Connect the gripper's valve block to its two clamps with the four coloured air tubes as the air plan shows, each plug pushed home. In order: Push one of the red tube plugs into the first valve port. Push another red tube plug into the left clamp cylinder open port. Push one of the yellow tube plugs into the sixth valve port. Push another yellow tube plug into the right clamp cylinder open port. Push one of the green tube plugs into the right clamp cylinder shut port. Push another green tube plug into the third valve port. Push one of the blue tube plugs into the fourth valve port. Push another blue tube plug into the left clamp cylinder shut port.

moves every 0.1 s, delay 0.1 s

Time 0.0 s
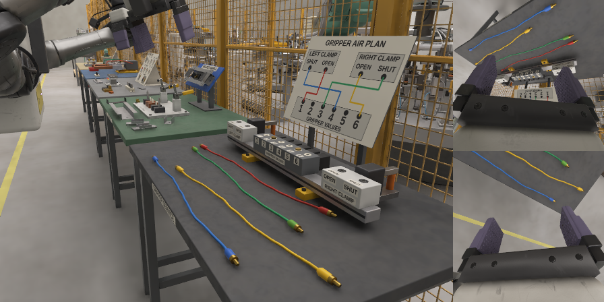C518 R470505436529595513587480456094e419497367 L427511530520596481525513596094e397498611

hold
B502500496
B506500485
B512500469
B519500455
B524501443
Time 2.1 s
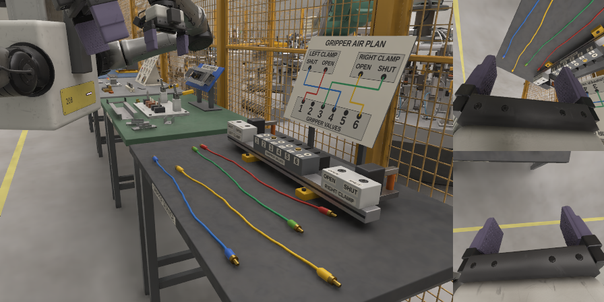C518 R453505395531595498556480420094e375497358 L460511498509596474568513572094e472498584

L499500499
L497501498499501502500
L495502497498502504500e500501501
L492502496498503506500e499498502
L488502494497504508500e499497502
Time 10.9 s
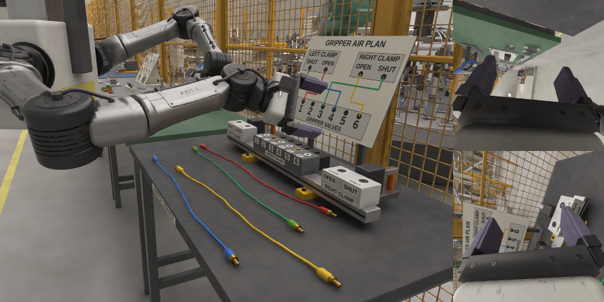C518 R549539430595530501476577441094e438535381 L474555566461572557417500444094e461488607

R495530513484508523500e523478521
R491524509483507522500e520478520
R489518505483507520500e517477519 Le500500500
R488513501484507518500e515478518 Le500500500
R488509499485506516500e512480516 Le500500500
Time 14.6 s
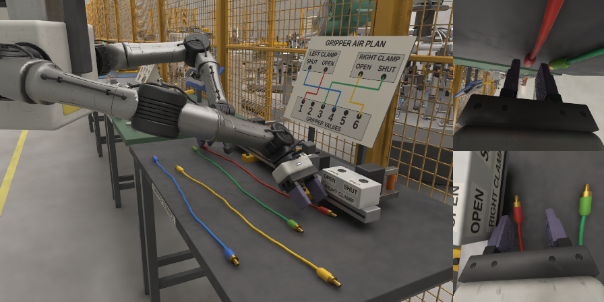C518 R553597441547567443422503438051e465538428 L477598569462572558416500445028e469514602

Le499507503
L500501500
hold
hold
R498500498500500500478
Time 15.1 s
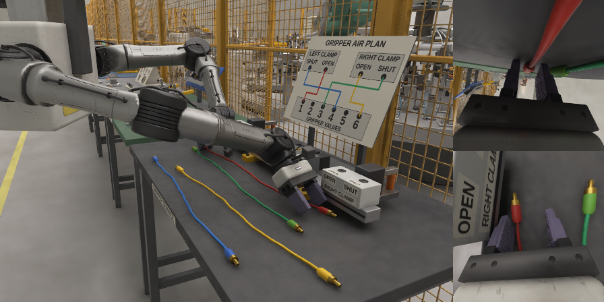C518 R553599441548567444422503437051e465540428 L477600569462572558416500445028e469518603

R495500497
R492500495
R489500494
R487500494e496494485
R487500494
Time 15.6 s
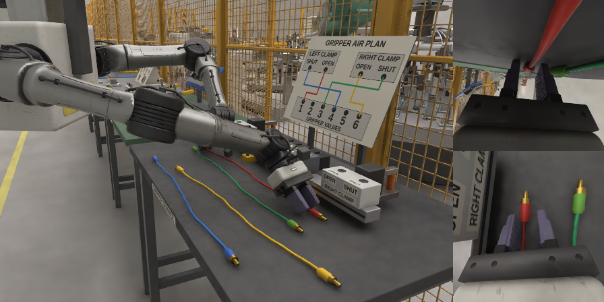C518 R548599439548567444422503437029e464538422 L477600569462572558416500445028e469517603

R491500495
R493500496
hold
R499500499
hold
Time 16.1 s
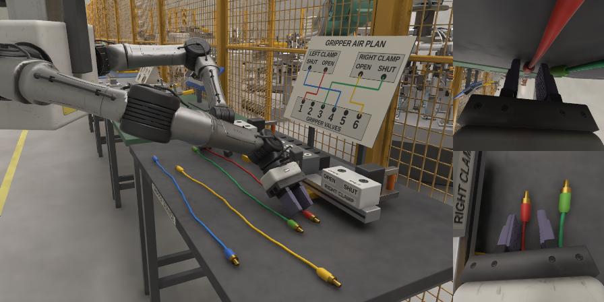C518 R546599437548567444422503437029e463537418 L477600569462572558416500445028e469517603

hold
R502500498500503500500 L500500500
R504500496500506501500
R507500494499508501500
R509500493499509501500
R508501493499509501500 L501500501
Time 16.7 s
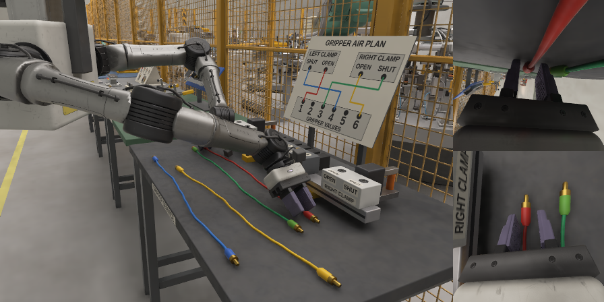C518 R548599435542567439417501445029e464539424 L477600569462573558416500445028e469517603

R505501495499507501500
R502501498499504501500
hold
hold
R500500500500500500471 L499500500500500500472
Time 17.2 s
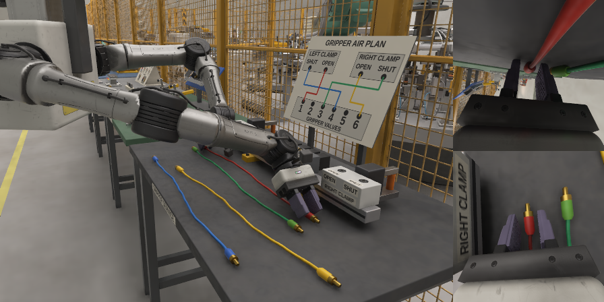C518 R550599434535567435412500452029e465540429 L478600569462573558416500445028e469517603

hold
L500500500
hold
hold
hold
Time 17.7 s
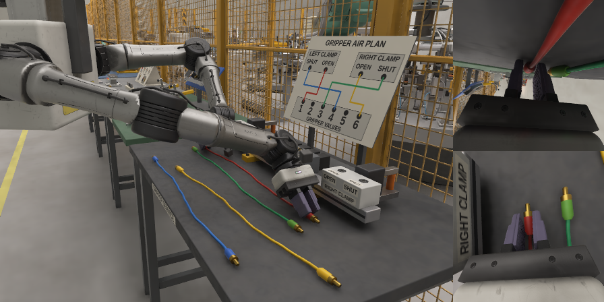C518 R550599434535567435412500452015e465540429 L478600569462573558416500445015e469517603

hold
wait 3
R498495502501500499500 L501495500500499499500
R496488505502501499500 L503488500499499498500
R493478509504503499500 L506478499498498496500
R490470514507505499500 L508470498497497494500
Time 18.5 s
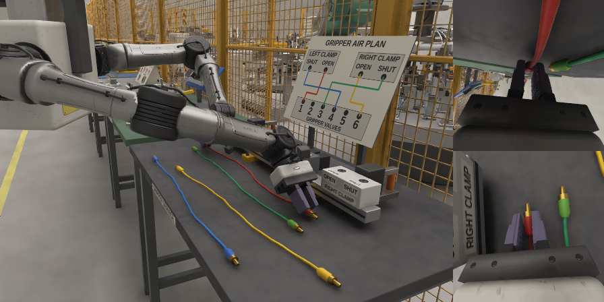C518 R548595436535569436411502454015e465537426 L479595569464574556417502444015e468514605

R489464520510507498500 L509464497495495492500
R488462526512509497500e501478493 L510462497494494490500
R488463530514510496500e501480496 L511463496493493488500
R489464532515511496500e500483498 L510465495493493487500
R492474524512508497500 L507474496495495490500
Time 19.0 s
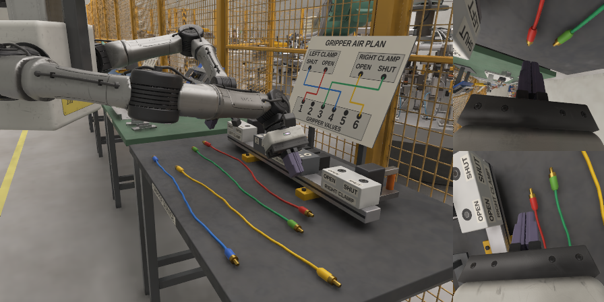C518 R542576449530580448406516470000e465527422 L484576567474586544425511435000e462502613

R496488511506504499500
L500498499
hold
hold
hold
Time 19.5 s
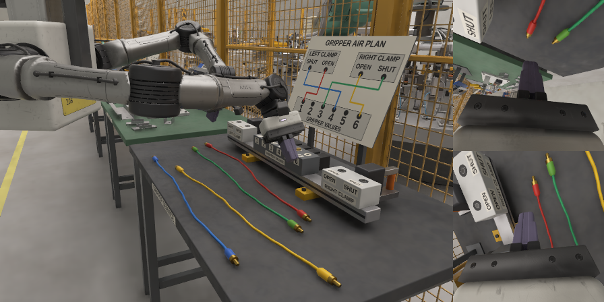C518 R541573452529582451405519474000e465526422 L485573567477588542427512433000e461501614

R500502497499500500528 L499502501501501501528
R501504493497499501500 L498504502502501503500
R502507487493498502500 L497507505503502506500
R504510483490497503500 L496510507504504508500
R505515478488496504500 L495515510506505511500
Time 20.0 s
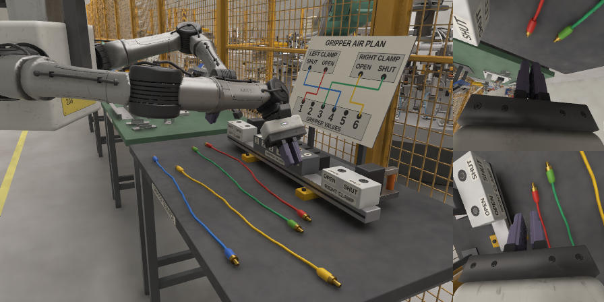C518 R541575448529579446405515471015e465526422 L484575568473585545424510435009e462502613

R506519475487495505500 L495519511507505512500
R507520476488495504500 L496519510506505511500
R507517481490496503500 L498517509505504509500
R505513488493498502500 L500514507504503506500
R504510493496499501500 L501510505502502504500
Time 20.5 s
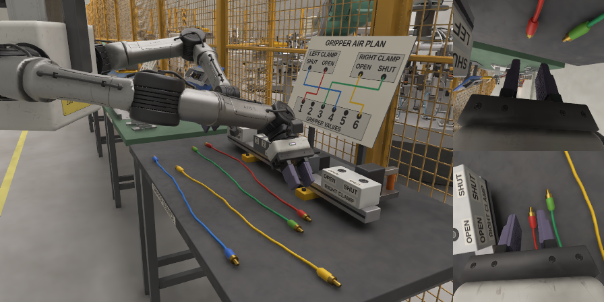C518 R545584437528569433407502463028e466531424 L482584573462573556418501443028e465508609

R502506497 L501505502
L500502501
hold
hold
R500505500 L500505500
R500512500 L500511500
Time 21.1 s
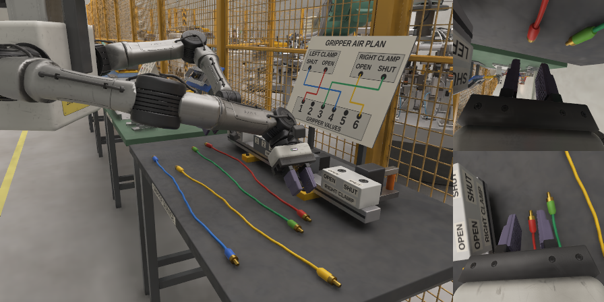C518 R545586436528568432407500462028e466533425 L482586574461572557417500444028e466511608

R500520500 L499520500e504510494
R500525500 L499525500e504512494
R500524499 L500524501
R500519500 L500519500
R500512500 L500513500
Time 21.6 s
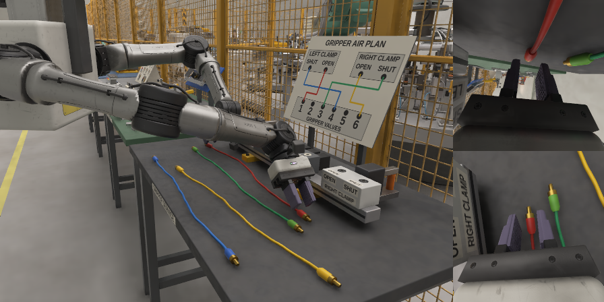C518 R546597435528568432407500462028e465539429 L482597574461572557417500444028e468517606

R500508500 L501508500
hold
L500501500
hold
hold
R500500500500500500472 L500500500500500500472
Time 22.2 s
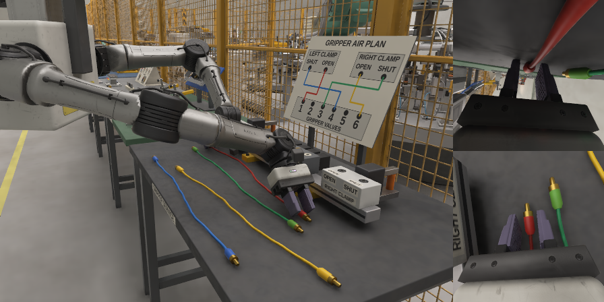C518 R546599435528568432407500462028e465541430 L482600574461572557417500444028e468518605

hold
hold
hold
hold
hold
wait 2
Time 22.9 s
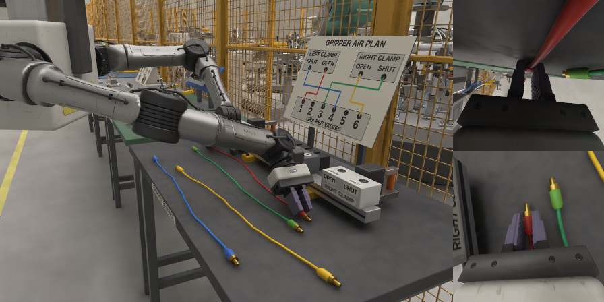C518 R546599435528568432407500462014e465541430 L482600574461572557417500444015e468518605

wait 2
R498495502 L499495499500500499500
R496488505502501500500 L499489498499499498500
R493478509504503499500 L499479496498498496500
R491471514507505498500e500480488 L500471494497497494500
R490464520510506497500 L502464493495496492500
R490462525512508497500 L504462493494494490500e489473514
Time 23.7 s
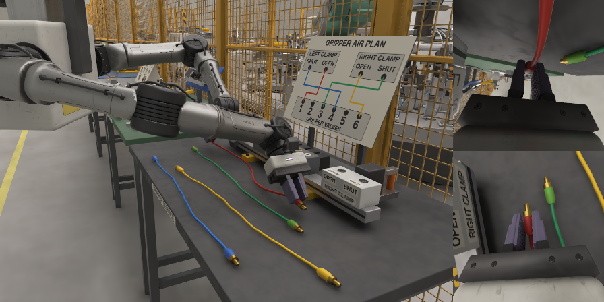C518 R542589440527572436406505467014e465533424 L481590572464577554419504441015e465511610

R490463529514510496500 L506463493494493488500
R491464532515510496500 L508464493493493487500
R492465532515510496500 L509465493492493487500
R493465533515511495500 L510465493492493487500
R493465533516511495500 L510466493493492486500
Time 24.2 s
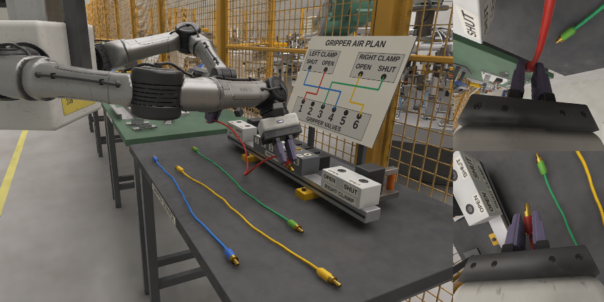C518 R537570456523585452403519486014e466526424 L485570568478589539429513431015e458499618

R492465533516510495500e502486505 L510466494493492486500e486481511
R492465533516510496500e502486505 L510465493492493486500
R493466533516510496500e501488506 L510465493492493487500
R495469535516510495500 L512469494492493487500
R497473536515511495500 L514474495493493486500
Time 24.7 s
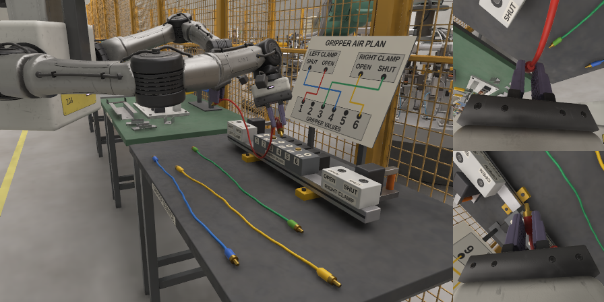C518 R533552473524594474405527512014e467519427 L491552565497597525444519419015e451491623

R499480537515511495500 L517480497493493486500
R502486539516510495500 L521485498492493486500
R504491540516510495500 L523490499492493486500
R505494541516510495500 L524493500492493486500
R505494541516510495500 L525494500493493486500e497500504
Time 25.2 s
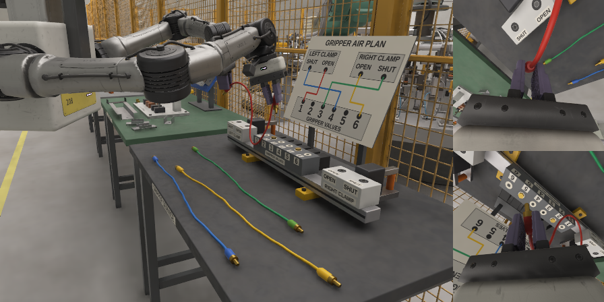C518 R533543492528596493411529535014e468519435 L500544564517598514458520411015e448490626

R505494541516510495500 L525494500493492486500
R506494541515510495500 L525493499492493485500
R506495541515510495500 L524495500492493485500
R505498539516510495500 L522498500492493486500
R504504536516510494500e500510512 L520504499492493486500
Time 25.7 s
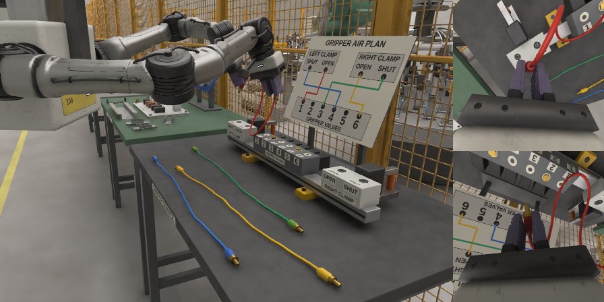C518 R536541513537592514422522558014e470522446 L513541564540591505475516404015e447492628

R501516530515510494500 L516516498493493486500
R498527524515510495500 L511527497493493487500e502515504
R496537516514509496500 L505537497493494487500e503519504
R494542510513508496500 L500541496494494488500
R492540505511507496500 L496540495495495490500
